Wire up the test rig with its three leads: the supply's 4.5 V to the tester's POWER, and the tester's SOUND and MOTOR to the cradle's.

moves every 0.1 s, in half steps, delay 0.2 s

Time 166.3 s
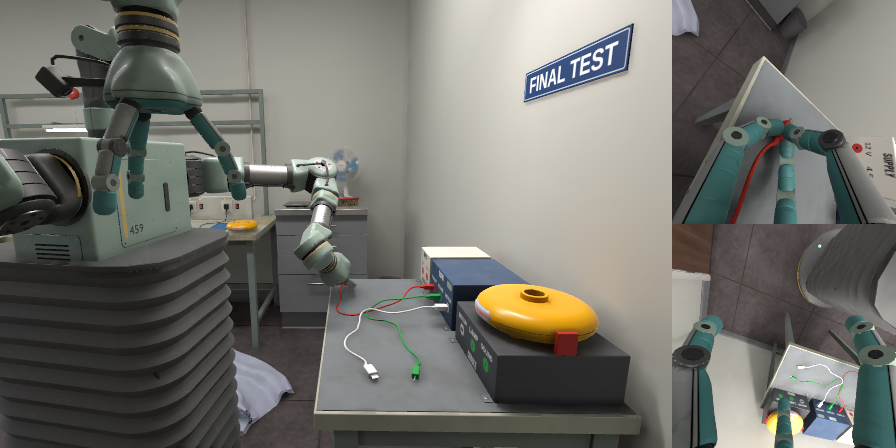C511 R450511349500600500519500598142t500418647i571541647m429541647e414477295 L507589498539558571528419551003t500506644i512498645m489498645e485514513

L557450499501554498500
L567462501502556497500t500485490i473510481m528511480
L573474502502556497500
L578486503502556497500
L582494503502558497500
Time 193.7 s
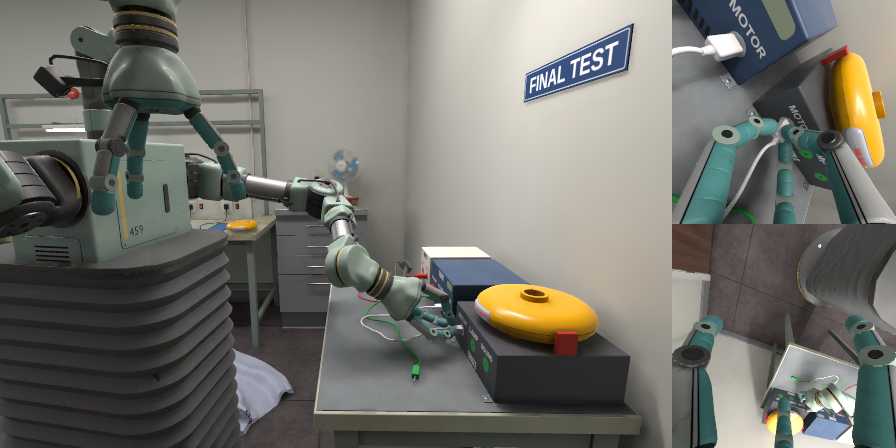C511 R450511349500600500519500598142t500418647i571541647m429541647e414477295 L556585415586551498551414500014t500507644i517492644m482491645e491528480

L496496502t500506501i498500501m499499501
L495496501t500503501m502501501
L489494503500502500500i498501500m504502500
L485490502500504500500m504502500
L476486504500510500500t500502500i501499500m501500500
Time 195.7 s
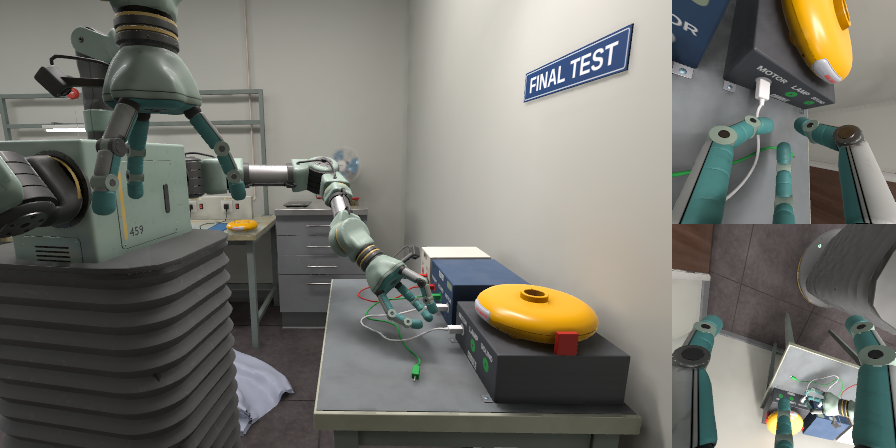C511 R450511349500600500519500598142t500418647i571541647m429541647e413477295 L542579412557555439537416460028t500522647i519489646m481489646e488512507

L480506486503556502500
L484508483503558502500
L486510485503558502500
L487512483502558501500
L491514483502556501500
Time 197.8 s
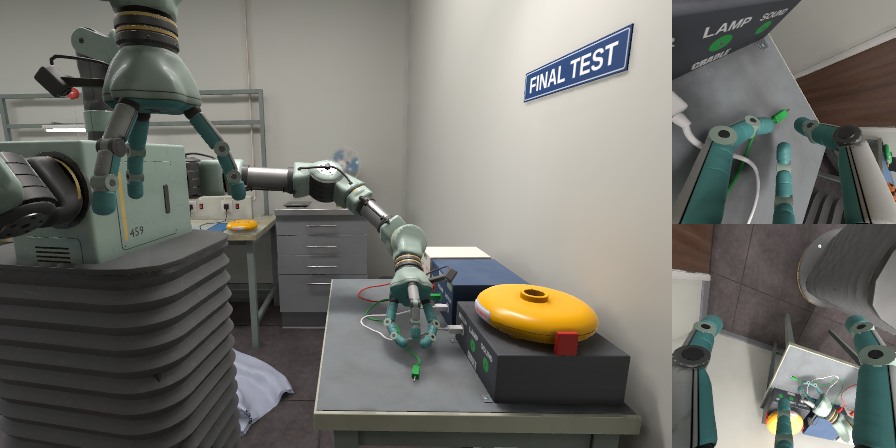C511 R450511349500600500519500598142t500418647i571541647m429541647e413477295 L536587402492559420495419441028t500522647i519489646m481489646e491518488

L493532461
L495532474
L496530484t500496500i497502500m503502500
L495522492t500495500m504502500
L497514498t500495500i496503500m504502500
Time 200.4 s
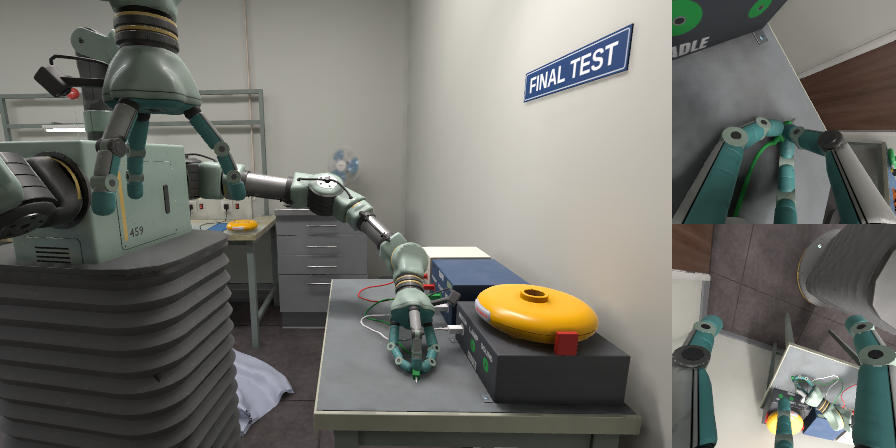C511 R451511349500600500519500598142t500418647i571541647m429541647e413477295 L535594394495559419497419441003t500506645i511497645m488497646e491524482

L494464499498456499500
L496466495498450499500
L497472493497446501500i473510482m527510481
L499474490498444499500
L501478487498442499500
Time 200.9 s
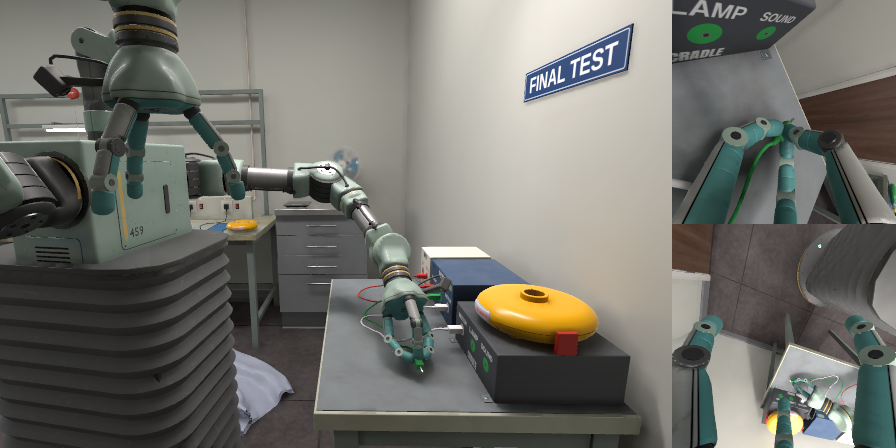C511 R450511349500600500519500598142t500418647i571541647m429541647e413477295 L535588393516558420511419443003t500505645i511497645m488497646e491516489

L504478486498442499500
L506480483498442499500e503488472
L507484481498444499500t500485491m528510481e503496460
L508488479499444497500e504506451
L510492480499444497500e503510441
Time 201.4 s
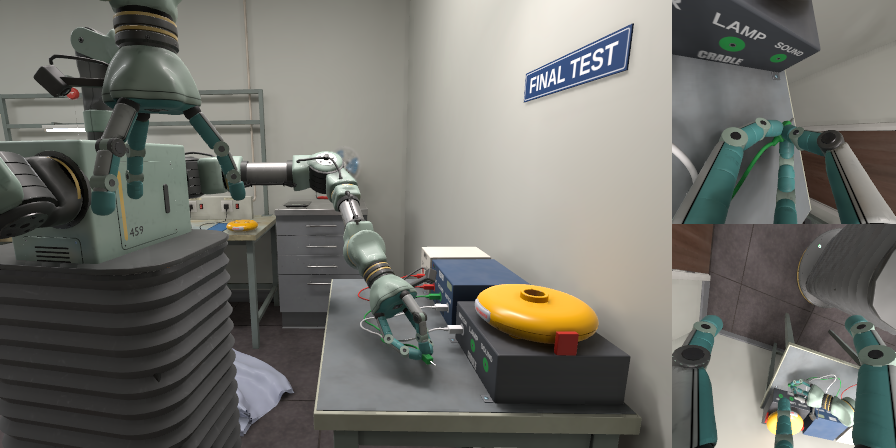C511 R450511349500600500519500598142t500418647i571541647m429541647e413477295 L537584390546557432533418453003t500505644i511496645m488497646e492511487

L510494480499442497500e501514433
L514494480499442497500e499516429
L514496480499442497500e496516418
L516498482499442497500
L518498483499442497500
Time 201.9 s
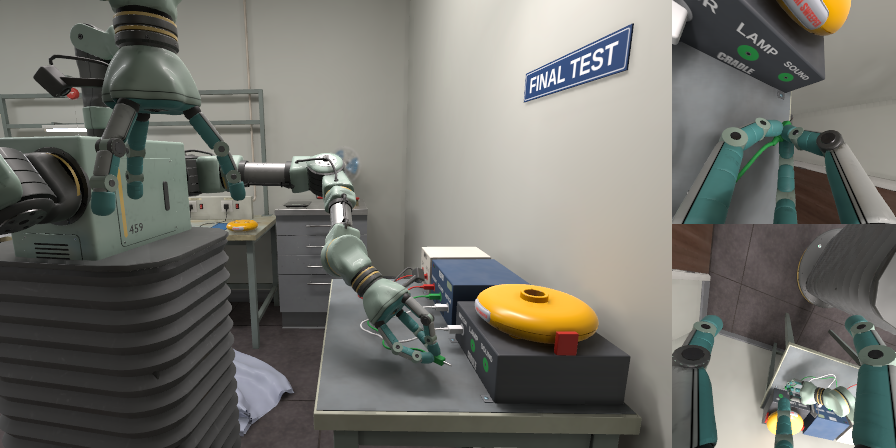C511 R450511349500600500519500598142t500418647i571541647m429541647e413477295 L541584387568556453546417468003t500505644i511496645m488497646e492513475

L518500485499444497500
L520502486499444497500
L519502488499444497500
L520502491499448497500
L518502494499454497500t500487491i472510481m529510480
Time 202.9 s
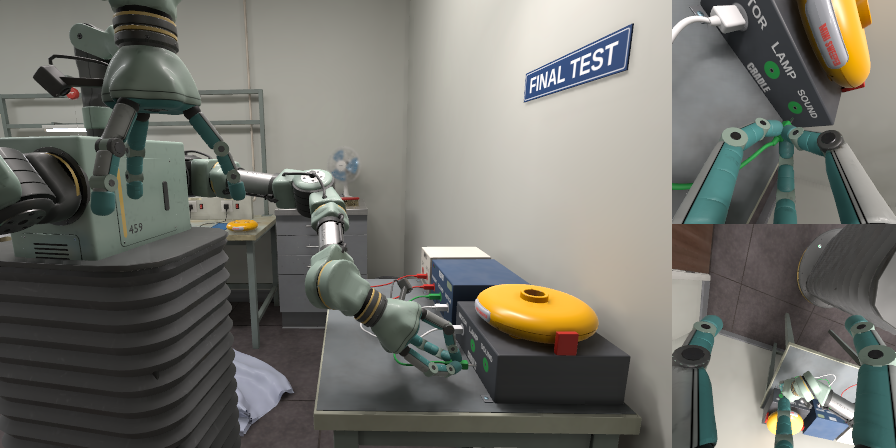C511 R450511349500600500519500598142t500418647i571541647m429541647e414477295 L548586384584554497554416498003t500504644i511496645m488497646e486522448

hold
Lt500488492i472510480m529509480
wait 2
L498496503501496498500
L500496504501494498500
L501496503503490499500
L502498504503488499500
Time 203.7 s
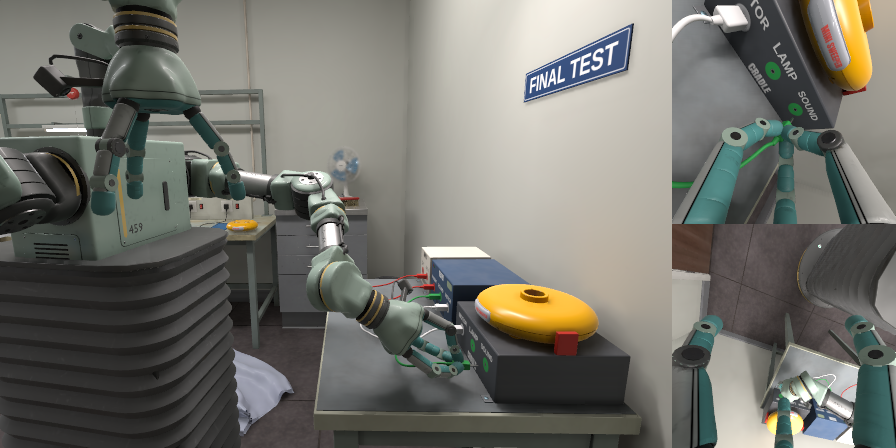C511 R450511349500600500519500598142t500418647i571541647m429541647e414477295 L548586384584554498554416498003t500504644i511496645m488497646e485522447

L508498502503488499500
L515498502t500488493m530508480
L520498502
L520496502
L518496501
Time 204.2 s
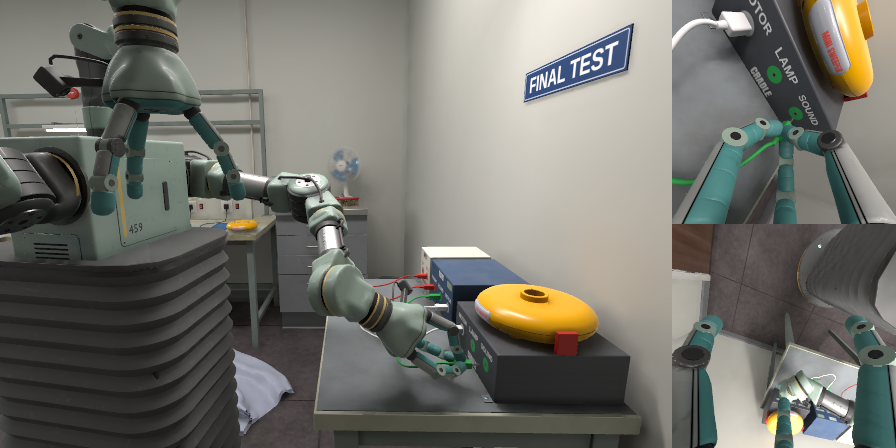C511 R450511349500600500519500598142t500418647i571541647m429541647e414477295 L550586384584554504554416501003t500505644i511496645m488496646e484524443

L513496501
hold
L505496503t500489494i471509481
hold
hold
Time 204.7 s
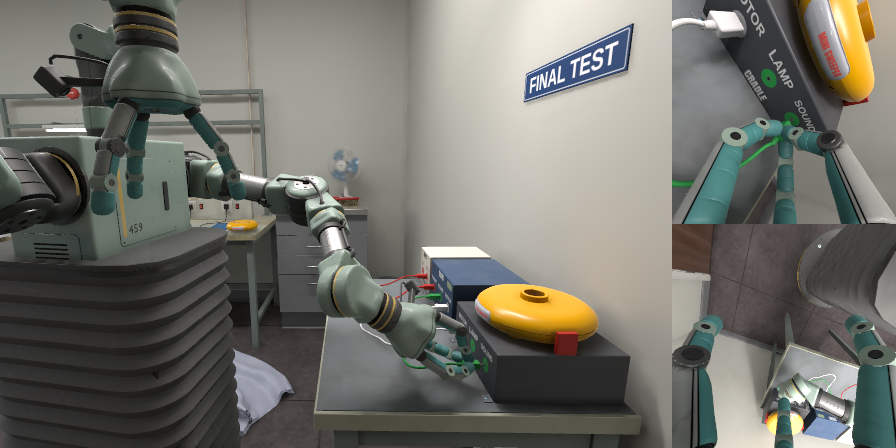C511 R450511349500600500519500598142t500418647i571541647m429541647e414477295 L553586384584554505554416501003t500504644i511496645m489496646e483524442

hold
L507496504
L511496504
L516494505
L519496504503498499500
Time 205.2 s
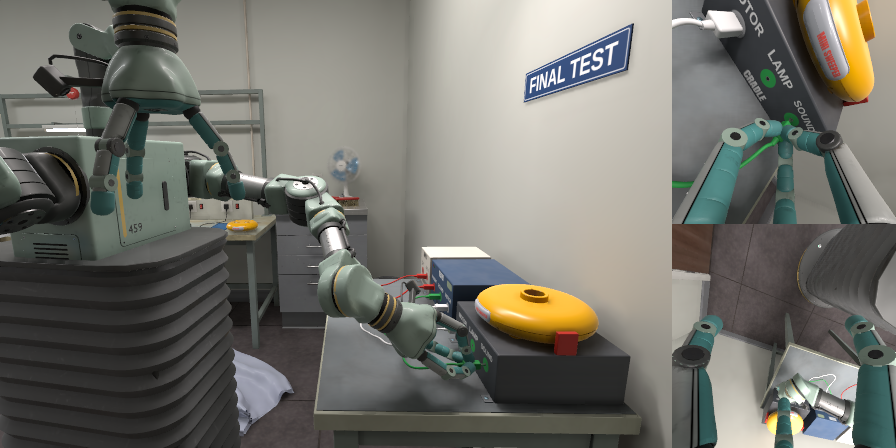C511 R450511349500600500519500598142t500418647i571541647m429541647e414477295 L554586384584554505554416501003t500504644i511495646m488496646e483525442

L515494502513498498500t500491495i471510480m530509479
L513496501524500498500
L512496503520500498500
L511498504508500498500
L511498509487500499500t500492495
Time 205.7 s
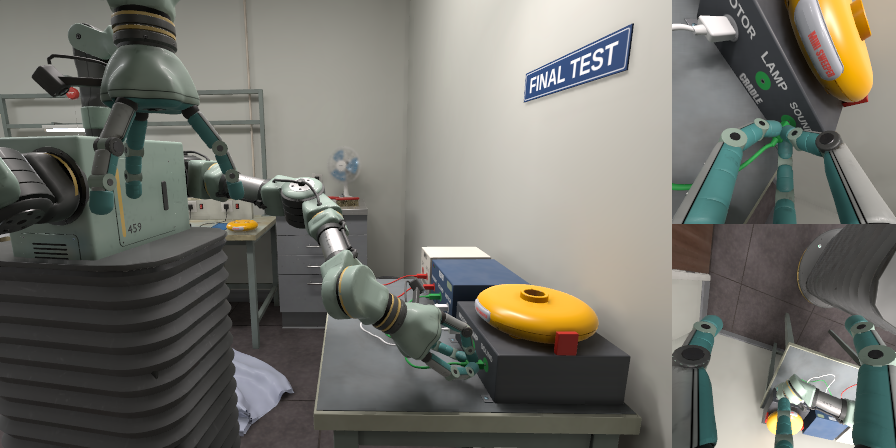C511 R450511349500600500519500598142t500418647i571541647m429541647e414477295 L554585383584553509554416493002t500503644i511495646m489495646e481526438

L512498512468500499500m530510478
L511496513461500500500i471511479
L511496513463500499500e522490544
L511496509487498499500t500493496
L511496504513498498500m531510478
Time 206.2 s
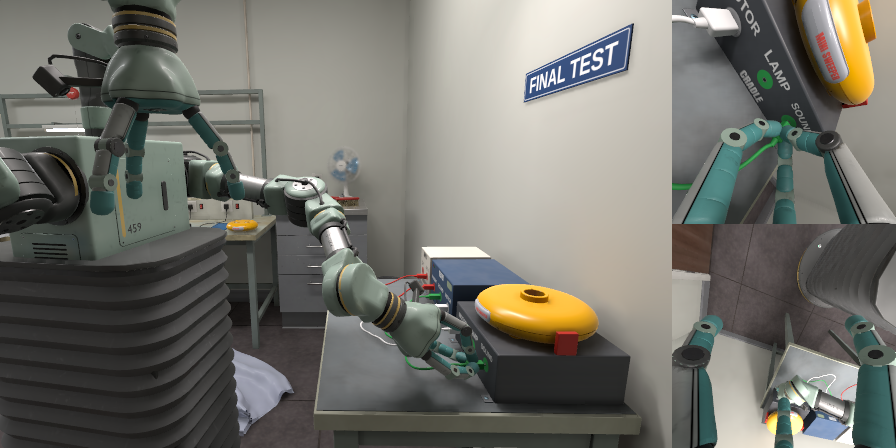C511 R450511349500600500519500598142t500418647i571541647m429541647e414477295 L555586384584555501554416506002t500503644i511495645m488495646e484525444

L511494502522498499500
hold
L509496505508500498500
hold
Lt500494496
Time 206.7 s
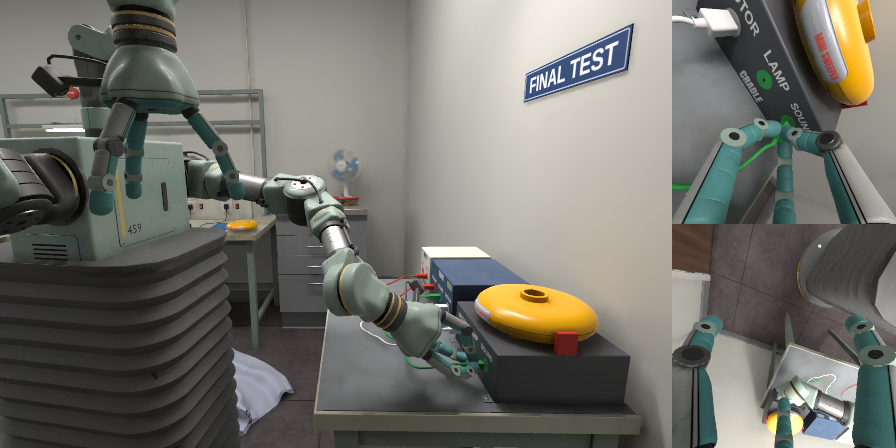C511 R450511349500600500519500598142t500418647i571541647m429541647e414477295 L555585383584555505555416501002t500503644i511495645m489495646e483524441

hold
L510496506504500498500
L511496504515500498500t500494497
L511496502527500498500
L512496503520498498500
L511496504504498498500
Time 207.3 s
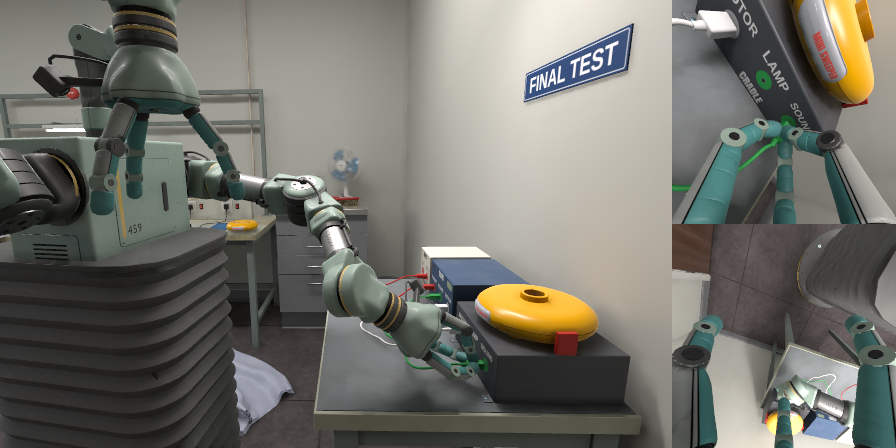C511 R450511349500600500519500598142t500418647i571541647m429541647e414477295 L555586383584554506554416498003t500504644i511495645m489495646e482525439

L511496509480498498500
L511496513465500500500i470511479m531510477
L511496513461500500500
L512496512467500501500
L509496508491500499500
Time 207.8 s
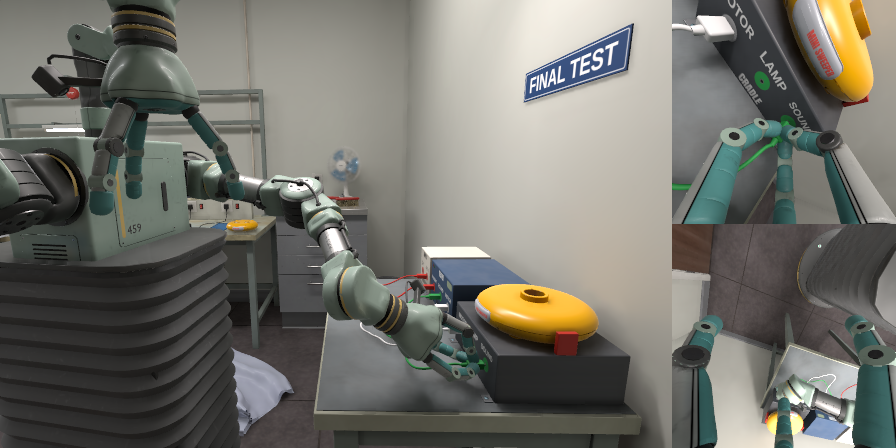C511 R450511349500600500519500598142t500418647i571541647m429541647e414477295 L555586384584554505554416501003t500504644i511495645m489495646e483525442

L507494504513500498500
L506494501521500496500t500495497
hold
Lm532510477
hold
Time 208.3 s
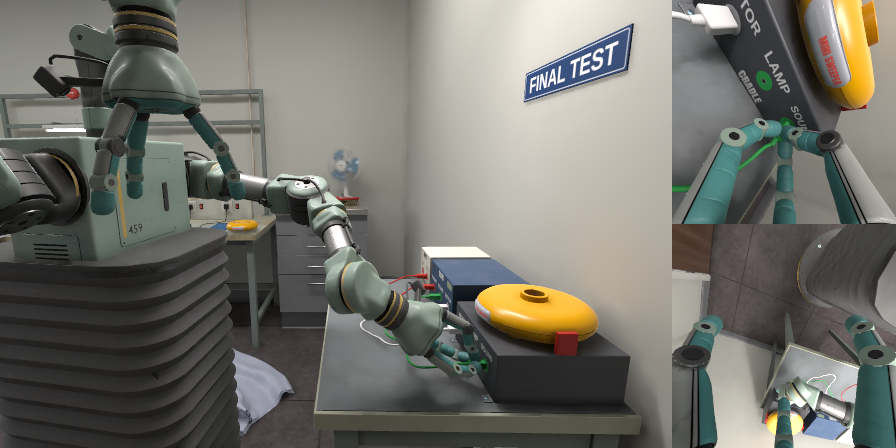C511 R450511349500600500519500598142t500418647i571541647m429541647e414477295 L556586384584554503554416503003t500504644i511495645m489495645e483525442

hold
hold
L501494505
L499494506
L497494505
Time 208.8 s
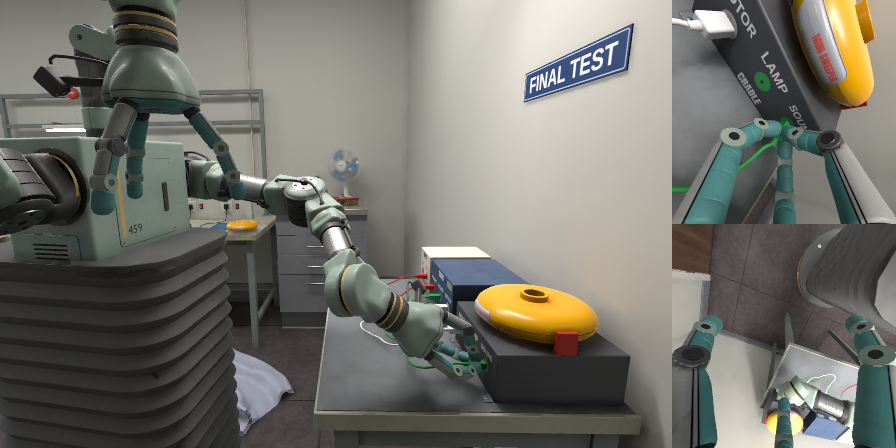C511 R450511349500600500519500598142t500418647i571541647m429541647e414477295 L556586384584554504554416501003t500504644i511495645m489495645e483525441

L494494506
hold
hold
hold
hold
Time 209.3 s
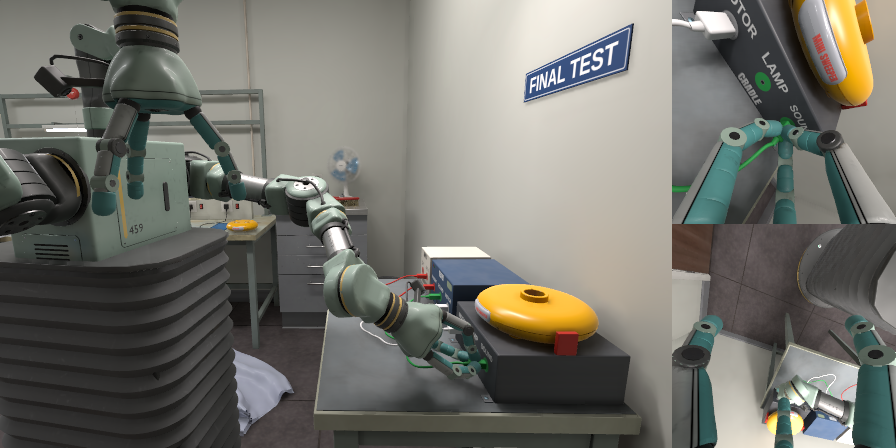C511 R451511349500600500519500598142t500418647i571541647m429541647e414477295 L555586384584554504554416501003t500504644i511495645m488496646e483525442

Lt500497499i484506491m517506490
Lt500500499i499500500m501500500
Lt500501500i501499500m499499500
Lt500503500i502499500m499499500
Lt500504500i503498499m498499499
Lt500504500m498498499
Li501499500
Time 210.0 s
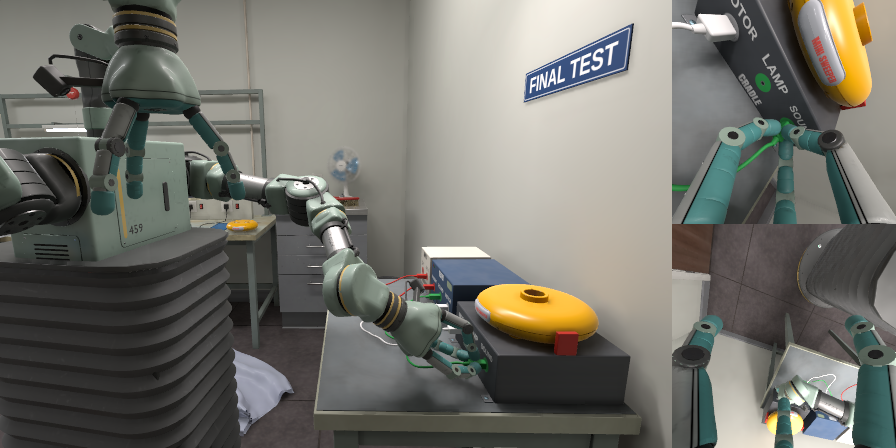C511 R450511349500600500519500598142t500418647i571541647m429541647e414477295 L555585384584553505553415501009t500507645i513494646m485494647e483524442

Li499501500
Lt500505501i499500501m501500500
L495498501t500506502i500499501m502500501
L489494503t500506502i501498501m501499501e499496495
L480488502e500484500
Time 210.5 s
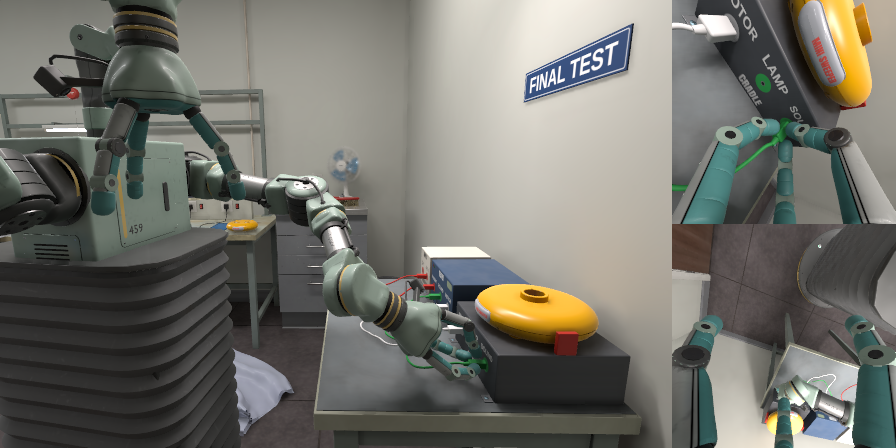C511 R450511349500600500519500598142t500418647i571541647m429541647e414477295 L555585384584553505553415501016t500515646i514493646m484492646e483524442

L465472504t500510500i508495500m493495500e506470506
L448454506497500501500t500517500i515491500m486491500e512460514
L429434506t500519500i516490500m484490500
L414412507
L410402506
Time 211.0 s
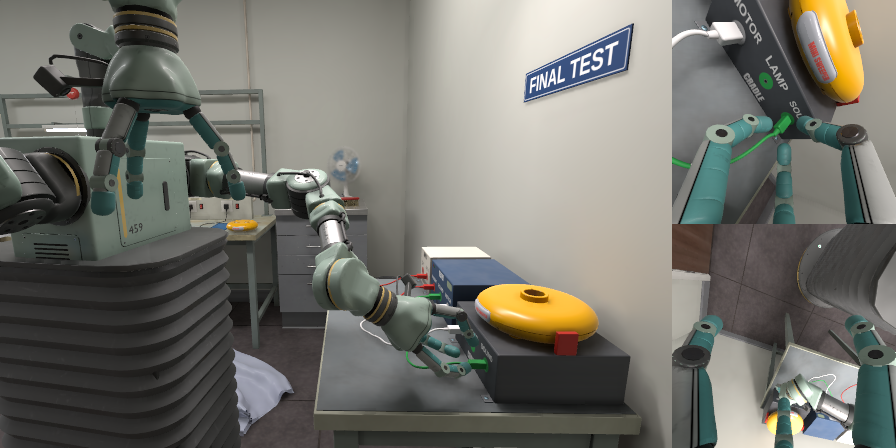C511 R450511349500600500519500598142t500418647i571541647m429541647e414477295 L549580384584554504554416501046t500532647i527485646m473485647e485519444

L413400506
L424412506502498501500
L441432504
L460454504503498499500
L477474503
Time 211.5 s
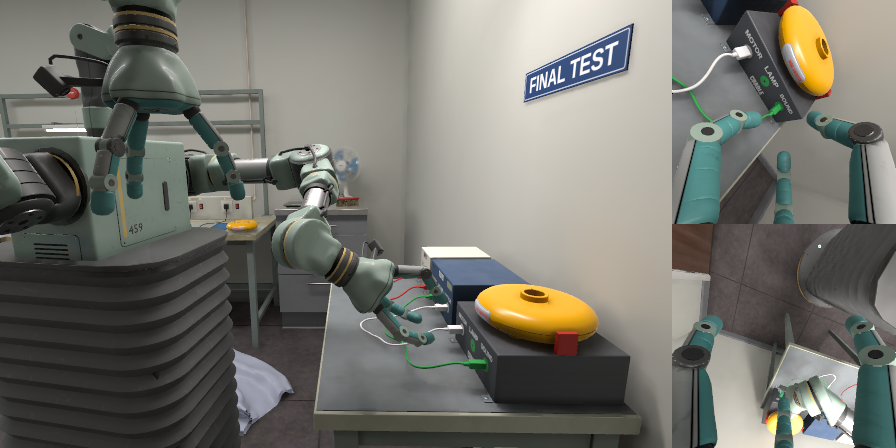C511 R450511349500600500519500598142t500418647i571541647m429541647e414477295 L533563385584554504554416502059t500538647i532481646m467481647e486505447

hold
hold
hold
hold
hold
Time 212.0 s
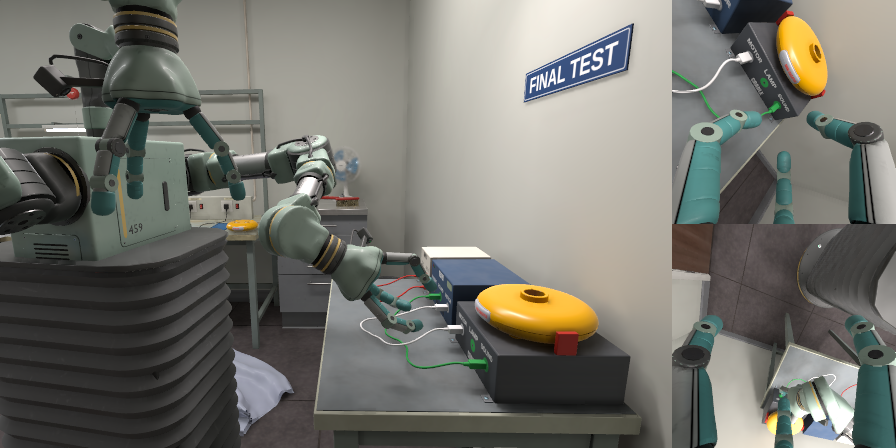C511 R450511349500600500519500598142t500418647i571541647m429541647e414477295 L531561385584553505554416501059t500538647i532481646m467481647e485502447

hold
hold
hold
hold
hold
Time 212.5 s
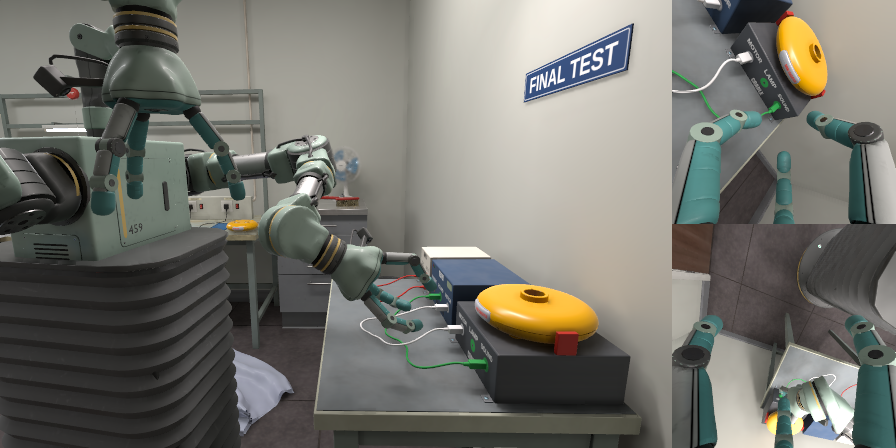C511 R450511349500600500519500598142t500418647i571541647m429541647e414477295 L531561385584553505553416501059t500538647i532481646m467481647e485502447

done
